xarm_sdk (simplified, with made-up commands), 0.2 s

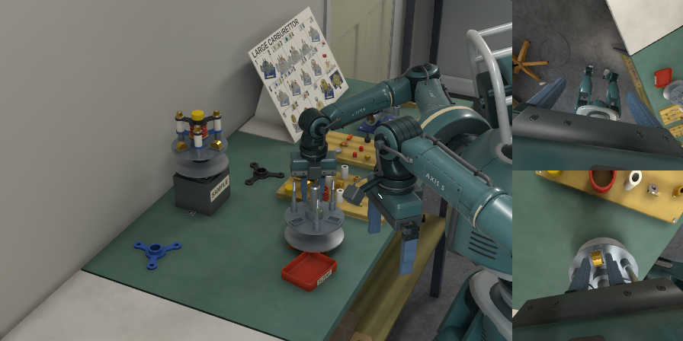R 244 -500 106, 1 0 -100, -96 27 -1, 28. L 340 93 393, 0 0 -100, 0 -100 0, 110. Base. Camera 867 1052 1198, -25 -82 -52, -95 31 -2
right.set_servo_cartesian([244.3, -499.9, 106.4, -179.5, 0.1, -105.5])
right.set_gripper_position(216)
left.set_servo_cartesian([339.9, 93.2, 392.6, 179.9, 0.0, 0.0])
left.set_gripper_position(850)
base.move(0.0, 0.0, 0.0)

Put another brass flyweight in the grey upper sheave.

right.set_servo_cartesian([244.3, -499.8, 112.9, -179.5, 0.1, -105.5])
right.set_gripper_position(220)
left.set_servo_cartesian([339.9, 93.1, 392.6, 179.9, 0.0, 0.0])
base.move(0.1, 0.1, 0.0)
